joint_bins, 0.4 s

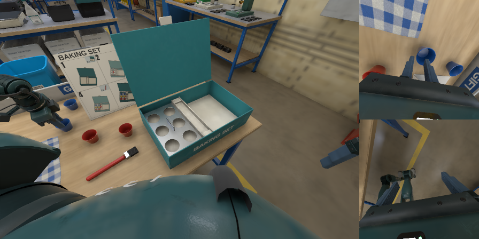R joints 62 81 -46 130 -83 104 -132, 321 -329 204, 1 0 -100, 0 -100 0, 110. L joints 61 103 -82 98 -95 60 -41, 313 611 66, 14 15 -98, 63 75 20, 26. Torso joints 375. Base. Head 16 49. Camera 104 22 500, 63 18 -75, 28 -96 0

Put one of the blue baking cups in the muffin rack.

128 128 128 128 128 128 128 255 124 125 122 125 126 118 130 45 128 128 128 128 128 128
